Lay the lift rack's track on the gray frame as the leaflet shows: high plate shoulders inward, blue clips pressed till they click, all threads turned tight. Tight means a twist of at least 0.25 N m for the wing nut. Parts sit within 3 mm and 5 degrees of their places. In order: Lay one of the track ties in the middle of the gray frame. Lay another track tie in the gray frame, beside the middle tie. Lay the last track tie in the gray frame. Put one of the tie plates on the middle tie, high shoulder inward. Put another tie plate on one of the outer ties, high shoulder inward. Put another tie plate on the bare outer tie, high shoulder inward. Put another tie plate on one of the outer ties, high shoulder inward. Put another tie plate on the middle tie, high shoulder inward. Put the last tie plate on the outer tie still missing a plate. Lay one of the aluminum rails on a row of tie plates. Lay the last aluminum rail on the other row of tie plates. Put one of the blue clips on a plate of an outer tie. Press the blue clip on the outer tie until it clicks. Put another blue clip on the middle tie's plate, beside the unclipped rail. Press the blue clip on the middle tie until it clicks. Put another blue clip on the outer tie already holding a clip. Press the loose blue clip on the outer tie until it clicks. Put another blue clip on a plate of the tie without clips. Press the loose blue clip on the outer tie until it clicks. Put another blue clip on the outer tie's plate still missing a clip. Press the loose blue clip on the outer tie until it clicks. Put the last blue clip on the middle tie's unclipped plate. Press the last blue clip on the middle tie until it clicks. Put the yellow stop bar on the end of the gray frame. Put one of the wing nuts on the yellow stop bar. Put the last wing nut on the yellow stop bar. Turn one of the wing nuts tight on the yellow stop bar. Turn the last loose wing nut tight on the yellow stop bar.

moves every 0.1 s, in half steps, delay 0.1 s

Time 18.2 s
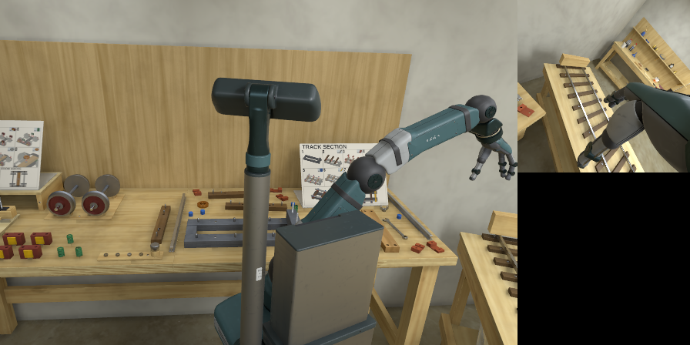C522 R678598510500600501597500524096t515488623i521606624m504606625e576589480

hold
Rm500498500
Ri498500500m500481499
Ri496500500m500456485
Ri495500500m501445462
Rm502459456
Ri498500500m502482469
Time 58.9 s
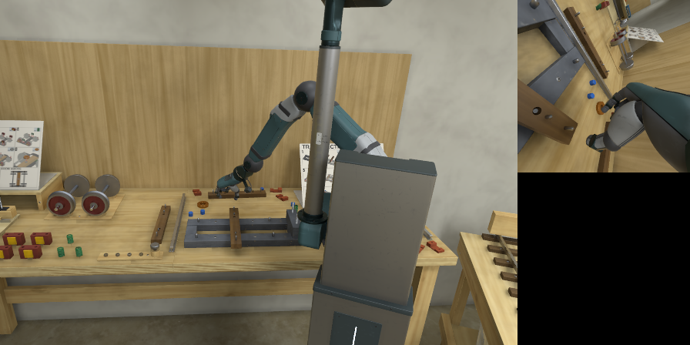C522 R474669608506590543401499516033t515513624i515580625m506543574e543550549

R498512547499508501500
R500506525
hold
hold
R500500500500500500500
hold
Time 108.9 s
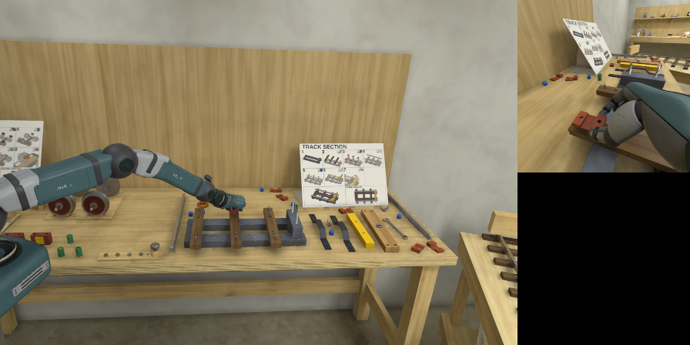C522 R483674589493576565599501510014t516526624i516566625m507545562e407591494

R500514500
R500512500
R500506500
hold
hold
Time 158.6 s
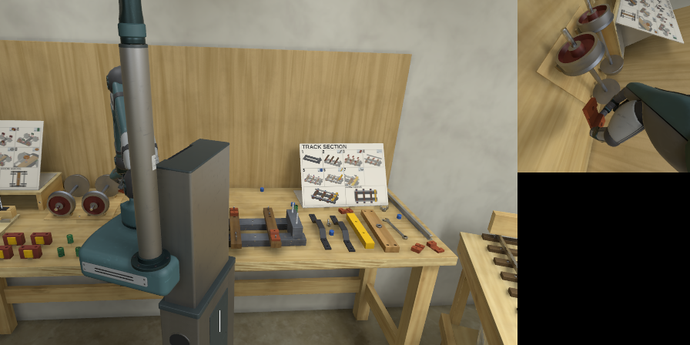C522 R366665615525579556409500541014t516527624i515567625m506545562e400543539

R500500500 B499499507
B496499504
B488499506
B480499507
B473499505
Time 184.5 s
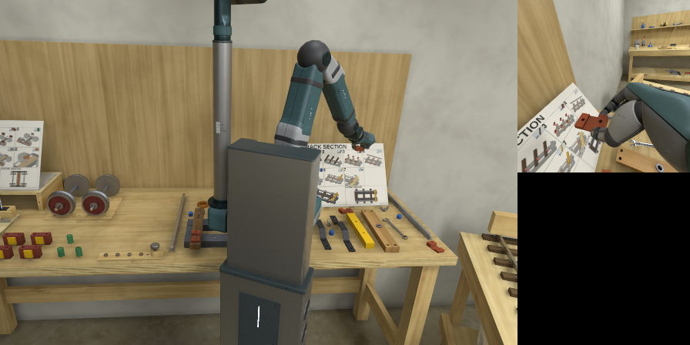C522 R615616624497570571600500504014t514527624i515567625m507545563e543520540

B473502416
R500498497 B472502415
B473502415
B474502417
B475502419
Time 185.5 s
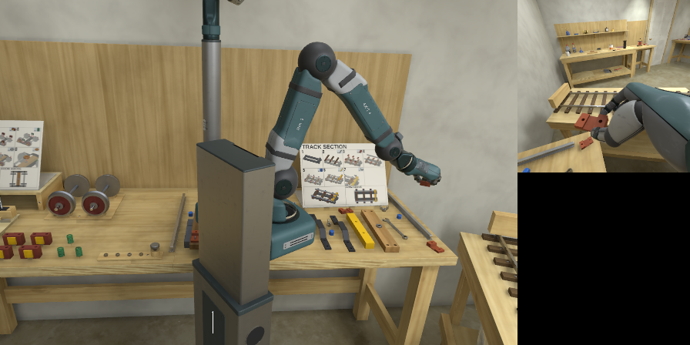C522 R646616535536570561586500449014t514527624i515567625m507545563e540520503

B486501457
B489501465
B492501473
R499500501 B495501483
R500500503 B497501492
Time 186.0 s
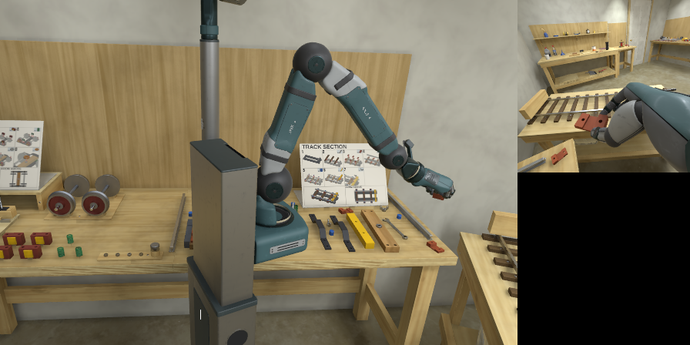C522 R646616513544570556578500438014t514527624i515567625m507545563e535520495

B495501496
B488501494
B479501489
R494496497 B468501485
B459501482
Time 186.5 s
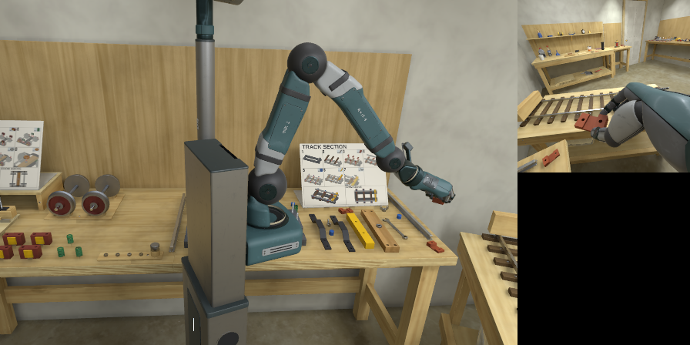C522 R641616505546570554576500435014t514527624i515567625m507545563e531520491

B451501478
R497498497 B444502473
B438502469
B434502467
B431502466
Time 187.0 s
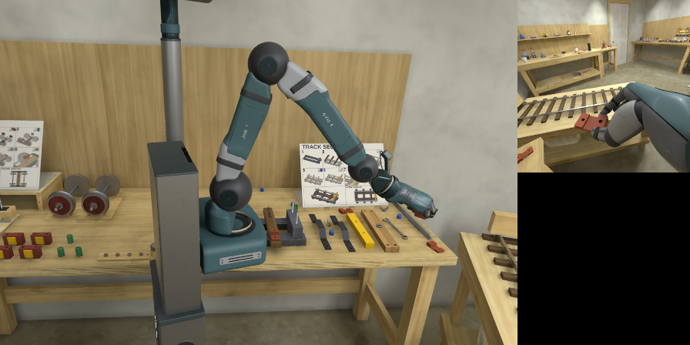C522 R616616479551570549569500428014t514527624i515567625m507545563e507520478

B429503463
B429503463
B431502465
Rt506535485 B434502468
B439502469
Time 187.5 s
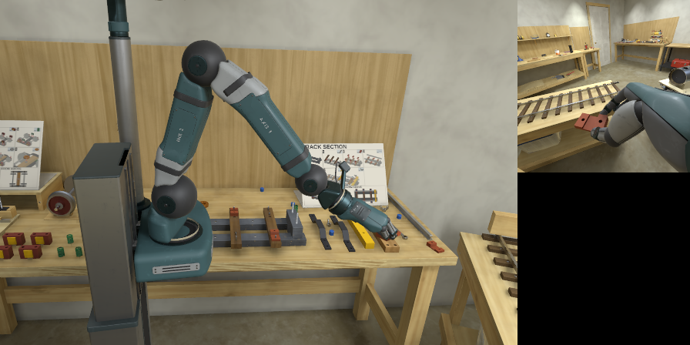C522 R580616450558570542559500419014t514527624i515567625m507545563e472520463

B445502472
B452501476
B460501481
B469501485
R504500501 B478500490
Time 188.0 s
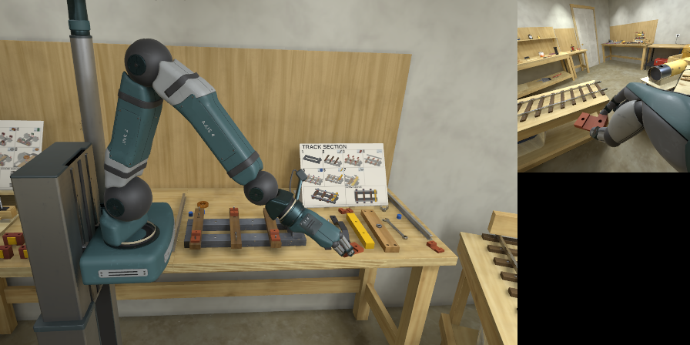C522 R552615432562570536550500414014t516527624i515567625m507545563e444520455

B488500496
R501500501
hold
hold
Rt503536484
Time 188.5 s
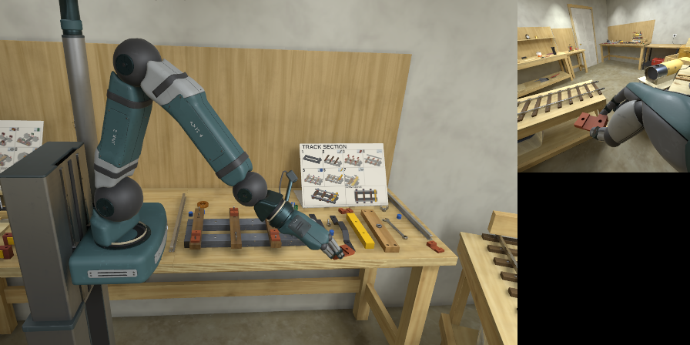C522 R548616430562570535550500413014t516527624i515567625m507545563e438520454

hold
hold
hold
hold
hold
R511508523500494500500
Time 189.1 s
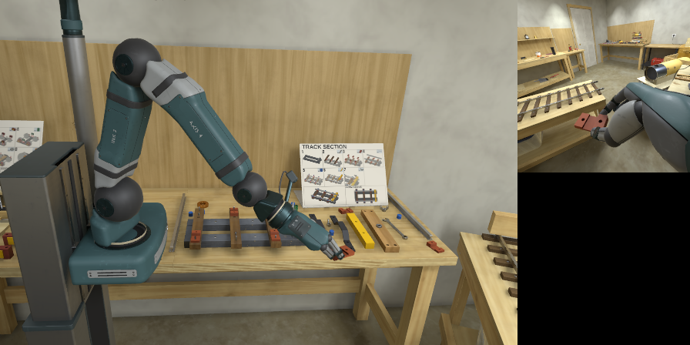C522 R547616430562570535549500413014t514527624i515567625m507545563e438520454

R524516550500488500500
R534524574500484500500
R535526589500480500500
R534528599501478499500
R531530605501478499500
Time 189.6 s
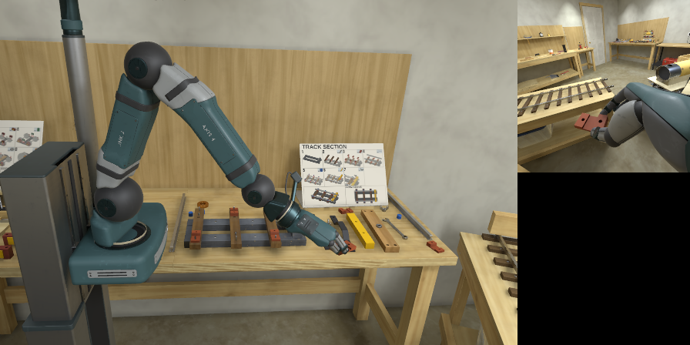C522 R553620443557570542559500419014t514527624i515567625m507545563e444522455

R528530608501478499500
R525528608501478499500
R519528608501478499500
R514528610500478500500
R509528612500478500500
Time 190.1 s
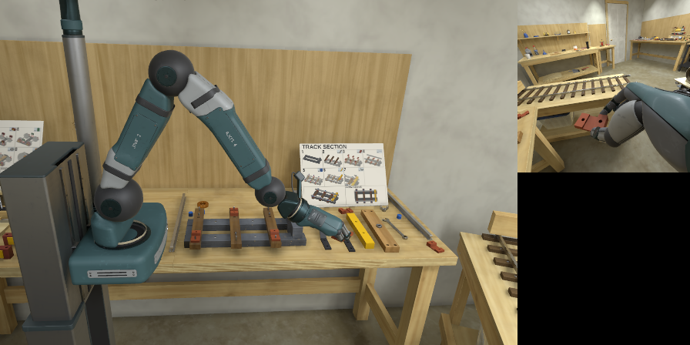C522 R560628470549570552573500432014t514527624i515567625m507545563e455526460

R507528612501478499500
R501528612503480500500
R497528610503480500500
R494526610501480499500
R488526610501478499500
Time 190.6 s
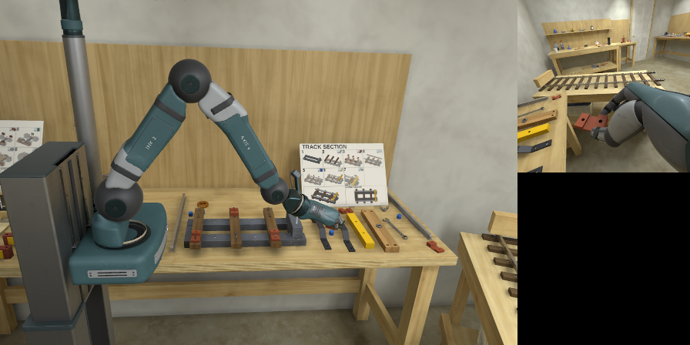C522 R561636499538570561585501447014t514527624i515567625m507545563e463531469

R484526609500480500500
R478526609500480500500
R476526609501480499500
R471528607501480499500
R467526606503480500500
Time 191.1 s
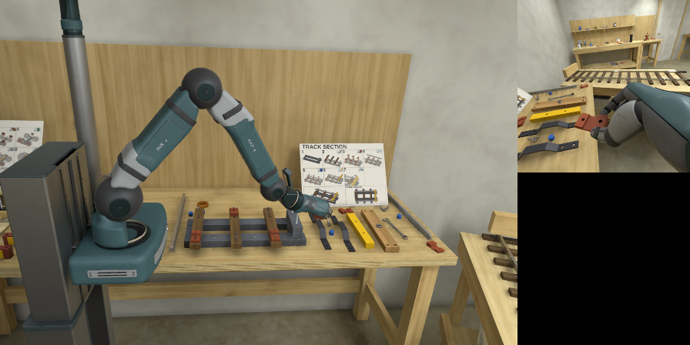C522 R556643527526569567593500464014t514527624i515567625m507545563e468537481

R464526603501480501500
R460526602500480500500
R457526602501480499500
R453524600503482500500
R450524597501482501500
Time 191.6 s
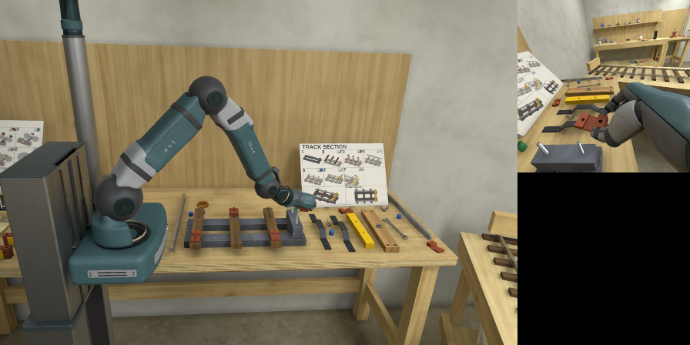C522 R546650554514569571598500481014t514527624i515567625m507545563e469543493

R444528595500480500500
R443530593501482499500
R440536587503482500500
R439540583501482501500
R443544576500484500500
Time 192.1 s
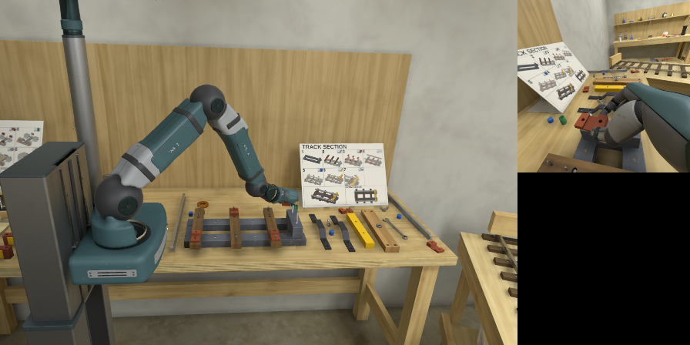C522 R532659578502568573600500497014t514527624i515567625m507545563e467551506

R446544568500486500500
R459538549501490499500
R472530531501494499500
R484518515500496500500
hold
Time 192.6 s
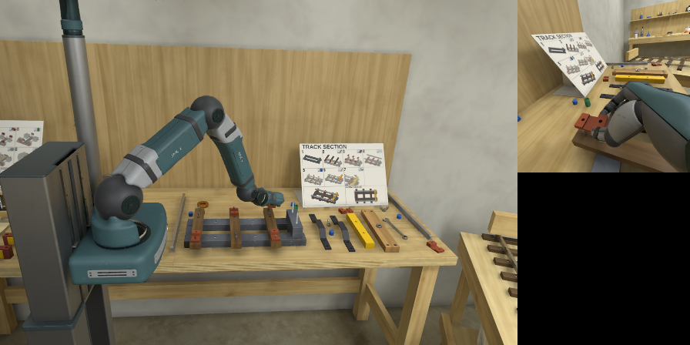C522 R520669593493568573600500509014t514527624i515567625m507545563e466560516

hold
hold
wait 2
R497504494501502501500
R496508490503504503500
R497508492
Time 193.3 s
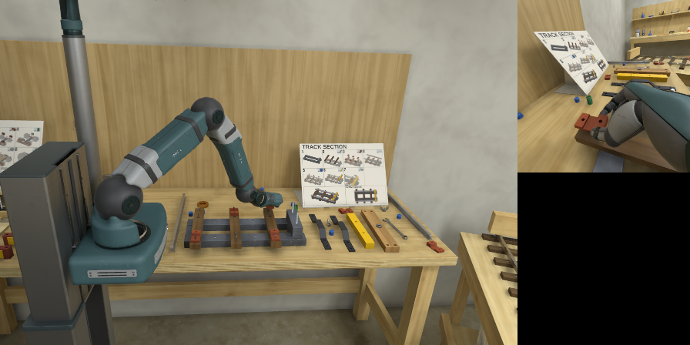C522 R519670594493568573600501509014t514527624i515567625m507545563e466561517

Rt506536485
hold
hold
R499498499501500499500
R499500499
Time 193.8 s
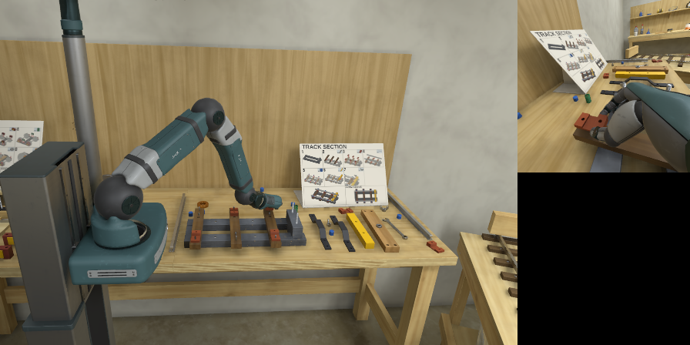C522 R519671593493567574600502508014t515527624i515567625m507545563e466561517

R500506500
R500512500
R500514500
R500514500
R500512500
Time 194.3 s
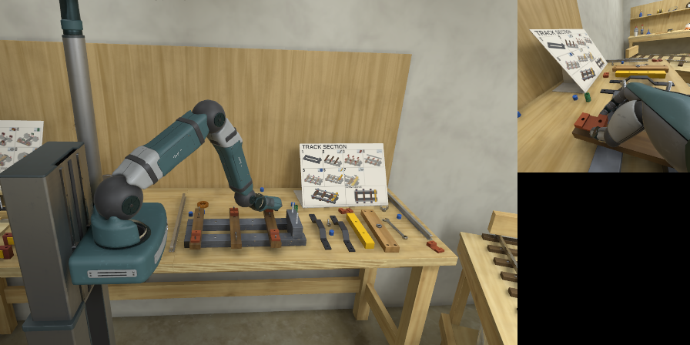C522 R519674593493567574600501508014t516527624i515567625m507545563e467563517

R500512497
R500514497
R500514500
R500508500
hold
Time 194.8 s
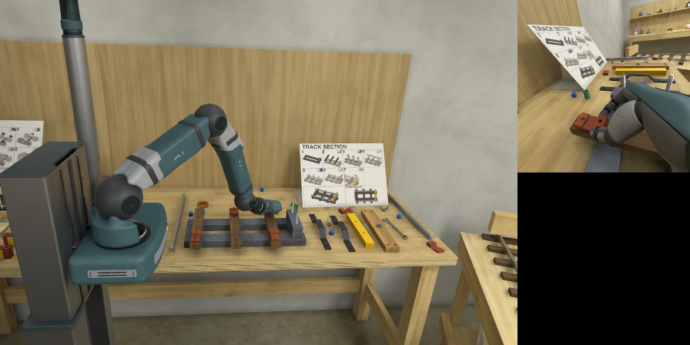C522 R519677593493567574600501508014t516527624i515567625m507545563e468566518

hold
Rt501519494i503481494
Rt499500500i500499500
Rt500498500i500502500
Rt501497500i500504500
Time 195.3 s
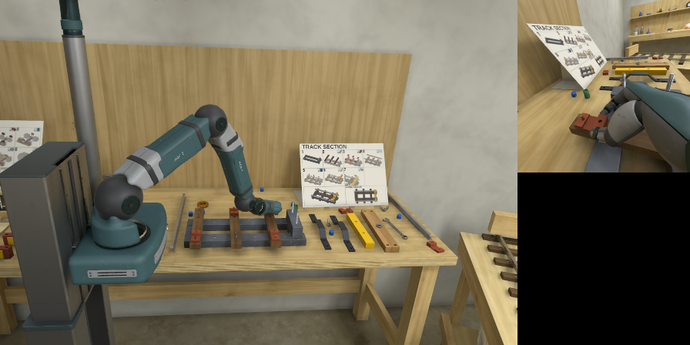C522 R519678592493567574600501508015t515526624i515568625m507545563e468566519

Rt501491500i500508500m500499503
Rt500491500i500509500m500499507
Rt500495500i501504500m500498507
Rm500500506
Rt500501500m499500505
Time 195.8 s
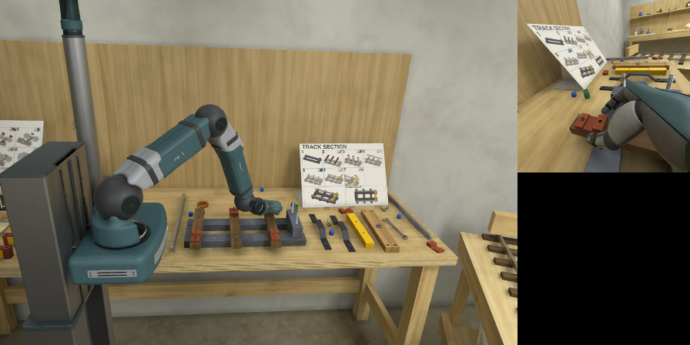C522 R519677592493567574600501508029t515517624i515577625m507543569e468566519

hold
Rm500500502
hold
R499494499
R497482500
R492474500497498500500t500499500
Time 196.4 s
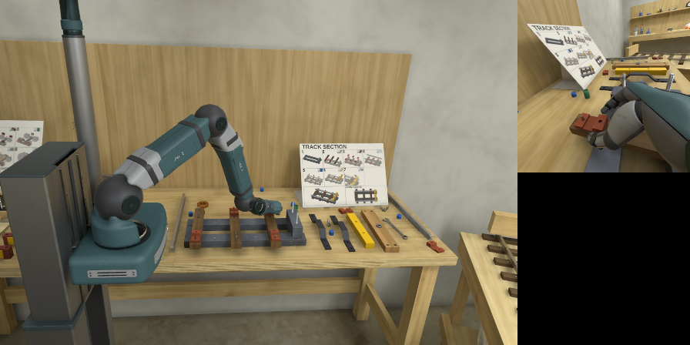C522 R519677592493567574600501508027t515517624i516576625m506543574e468566518

R483474497496496499500
R475478497494494497500
R469480497493492499500
R462474496490490499500
R448466493489486497500i500501500
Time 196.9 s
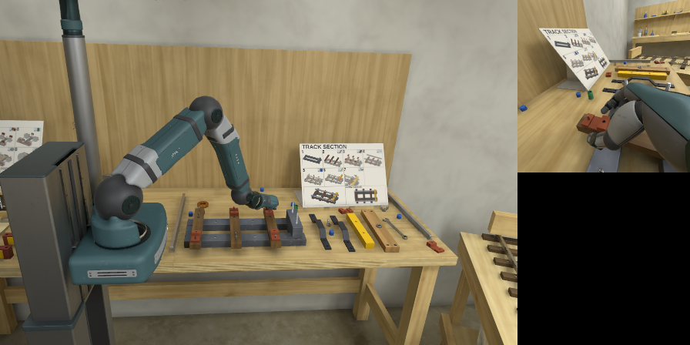C522 R514671592491570571599500512028t515517624i516576625m506543574e464559517

R432456488487482496500
R419450484483478494500
R415446483480476494500
R417446481482476496500
R428454484484480496500
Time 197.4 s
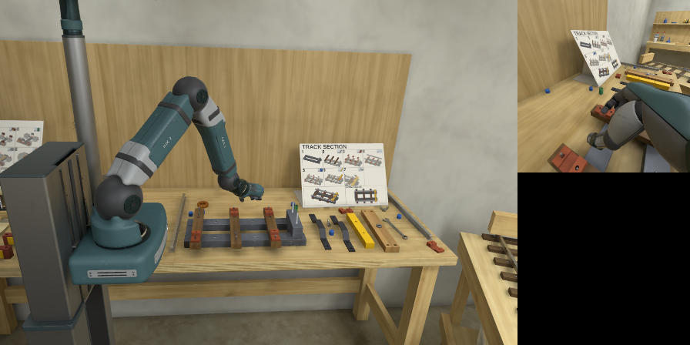C522 R496660587484579559596498528028t515517624i516577625m506543574e453544511

R443464488487484496500
R462476493492488497500
hold
R494498500
hold
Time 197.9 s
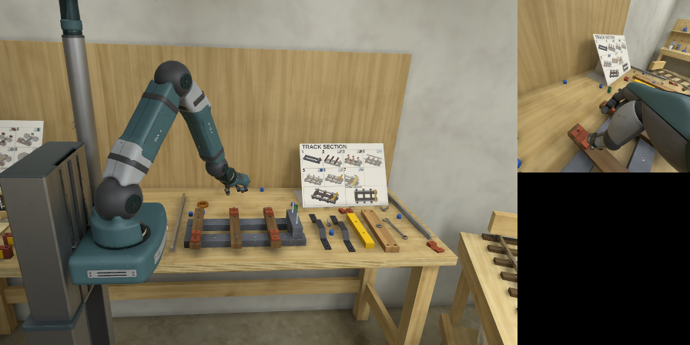C522 R484652584480585549592498540028t515517624i516577625m506543574e445535504

hold
hold
hold
B503500499
B509500498
B516500497
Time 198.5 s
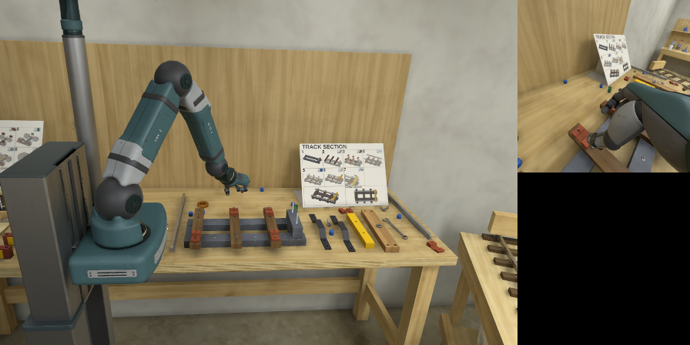C522 R484652584480585549592499540028t515517624i516577625m506543574e445535504

B522500496
B528500495
B534500493
R500500500 B539500492
B545500491
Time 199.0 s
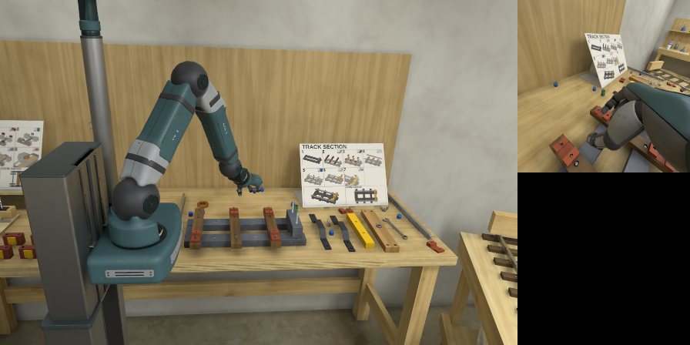C522 R498652584481585549592499539028t515517624i516577625m506543574e458535505

B550499490
B555499488
B559499489
B563499489
B567499487
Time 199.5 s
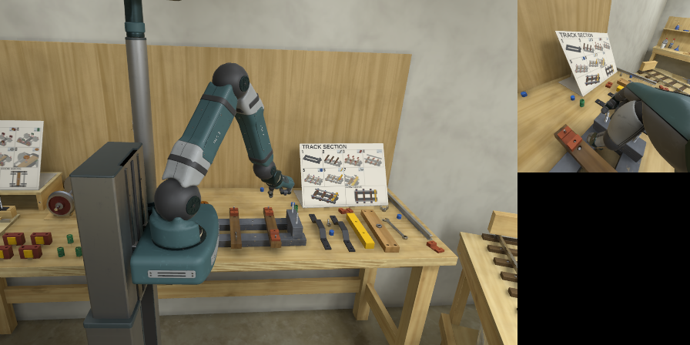C522 R530652581482585550594499535028t515517624i516577625m506543574e487535504

B570499487
B572499487
B573499486
B575499485
B576499485
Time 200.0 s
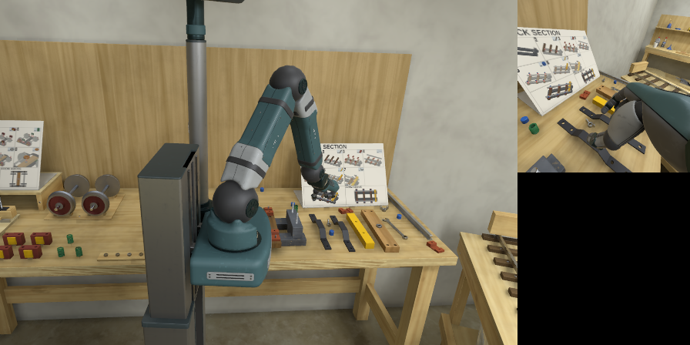C522 R573652577485585551595499530028t515517624i516577625m506543574e526535502

B576499485
B575499485
B575499485
B574499486
B571499486
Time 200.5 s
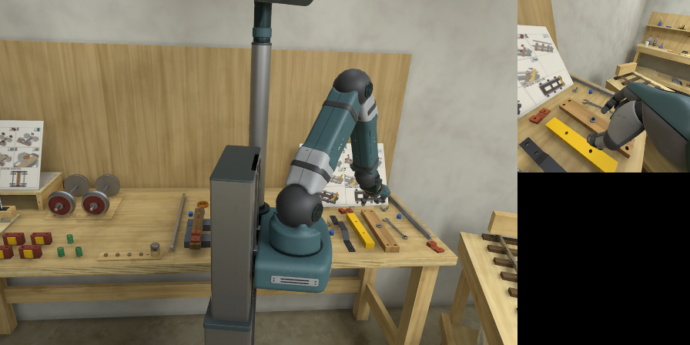C522 R619652570488585551597499525028t515517624i516577625m506543574e568535497

B568499487
B565499487
B563499488
B559499489
B554499490
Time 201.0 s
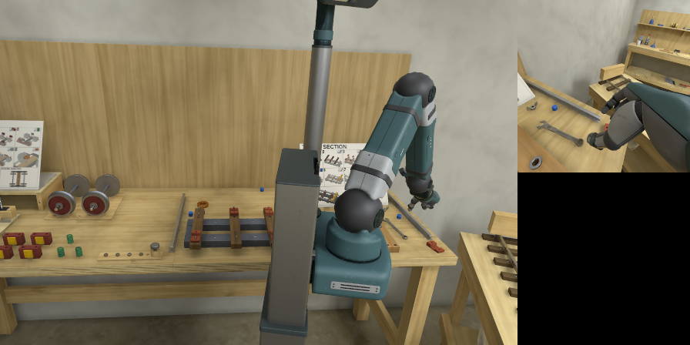C522 R660652561490585552598499520028t515517624i516577625m506543574e605535491

B548500491
B543500492
B538500493
B533500492
B527500494
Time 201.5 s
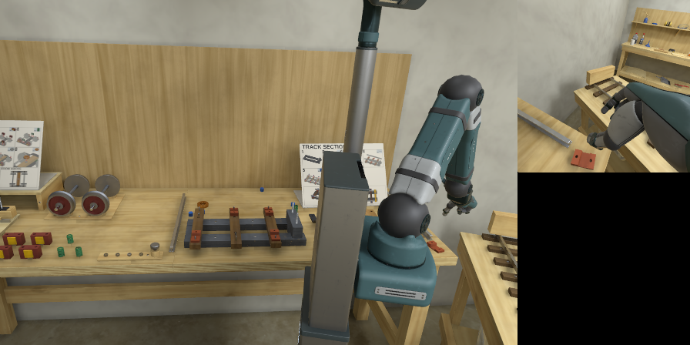C522 R688652554492585552599499517028t515517624i516577625m506543574e631535486

B520500495
B514500497
B507500498
hold
hold
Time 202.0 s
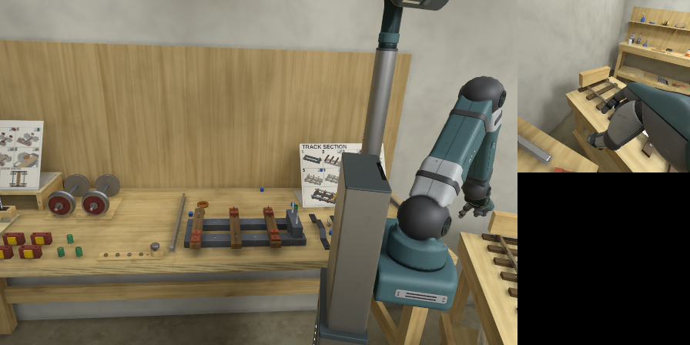C522 R699652551493585552599499516028t515517624i516577625m506543574e641535484

hold
hold
hold
hold
R484522499500498500500
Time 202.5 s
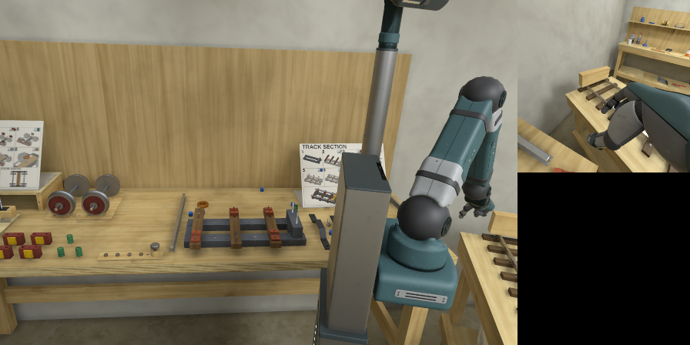C522 R699652551493585552599499516028t515517624i516577625m506543574e641535484

R469546497497494500500
R455568497497490500500
R446580497496490499500
R443584494494490500500
R448578493496490501500
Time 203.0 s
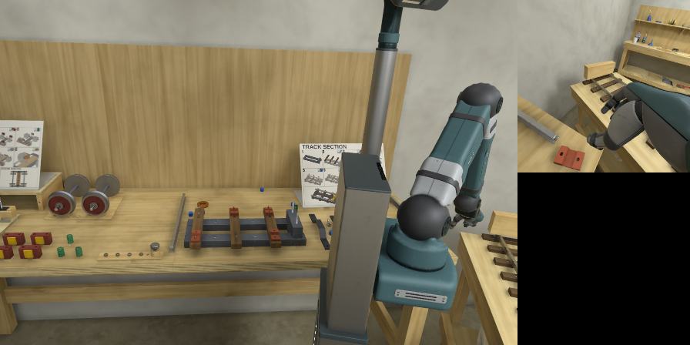C522 R690665550490586550598499521028t515517624i516577625m506543574e645541490

R460564494497492500500
R475548497497494500500
R487526499
hold
hold
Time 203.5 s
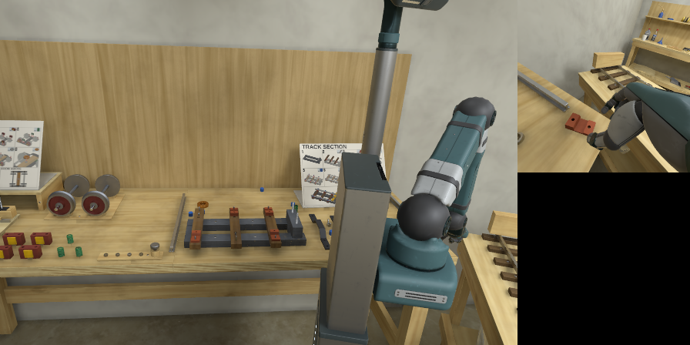C522 R681680549487588547596500527028t515517624i516577625m506543574e648550498

hold
R497504511500498500500
R494508523500496500500
R494512528500494500500
R494510528500494500500
